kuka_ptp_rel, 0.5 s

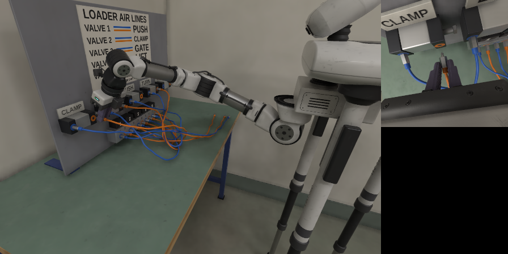R joints 9 107 -77 73 76 -94 61, 855 283 213, 49 0 -87, 2 -100 1, 14. Torso joints 565. Base. Camera 304 758 503, 36 -82 -44, -91 -41 2

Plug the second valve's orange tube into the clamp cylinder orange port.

PTP_REL {A1 -0.73, A2 -0.39, A3 -0.34, A4 -1.62, A5 -0.53, A6 0.53, A7 -0.92}
GRIP(0.4)
